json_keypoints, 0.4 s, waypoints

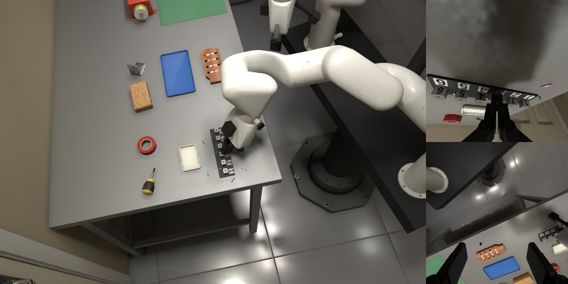R 360 -161 241, 0 3 -100, 60 80 2, 89. L 615 28 40, 48 9 -87, -17 98 1, 2. Camera 759 497 1042, -10 -45 -89, -93 36 -8
{"right": {"points": [360.7, -164.5, 360.7, 327.3, -204.0, 239.5, 393.0, -117.1, 242.0]}, "left": {"points": [557.3, 17.7, 144.4, 612.9, 39.3, 39.7, 616.7, 17.7, 39.6]}}

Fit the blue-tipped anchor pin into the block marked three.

{"right": {"points": [360.5, -164.4, 360.8, 327.1, -204.0, 239.6, 392.8, -117.1, 242.1]}, "left": {"points": [556.2, 18.1, 141.9, 613.1, 38.4, 37.7, 616.5, 18.7, 37.7]}}
